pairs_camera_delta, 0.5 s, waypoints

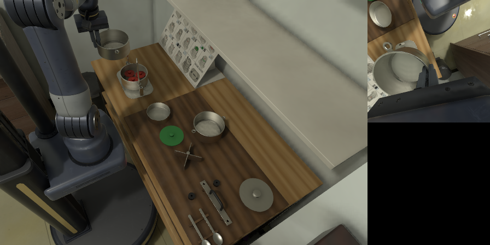R -345 -313 985, -8 59 81, -91 28 -30, 4. Base. Camera 907, 7 -59 -80

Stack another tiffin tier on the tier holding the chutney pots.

position x=+56 y=-1 z=+80 rotation rx=+0.5 ry=-1.4 rz=-1.9 grip=-4 | base forward=+0 left=+0 turn_left=+0.0
